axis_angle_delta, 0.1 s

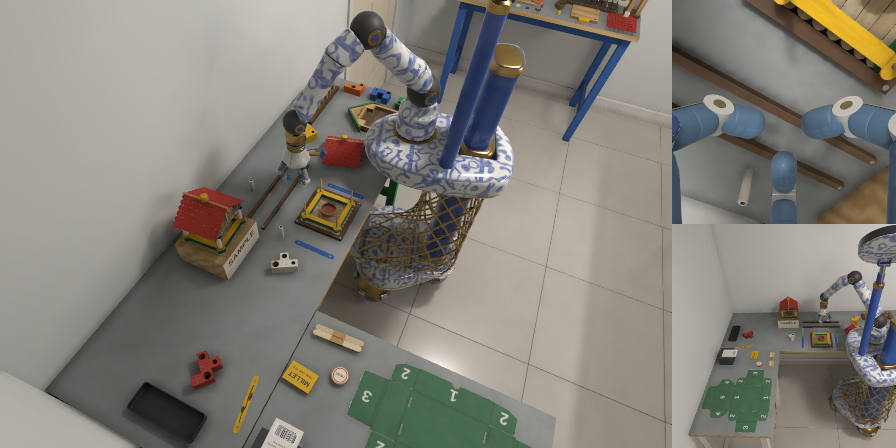R 436 268 106, 2 -1 -100, 20 98 0, 28, tips 0 -22 133, 18 11 132, -19 11 132. Base. Camera 141 1228 1183, 9 -59 -80, -98 -19 3

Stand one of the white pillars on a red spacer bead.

position: 5.2 0.0 -1.1; rotation: 0.49 -0.04 0.87 0.8; gripper: 2.8; thumb: 0.0 0.1 0.0; index: 0.0 0.0 0.0; middle: 0.0 0.0 0.0
base: 0.0 0.0 0.0
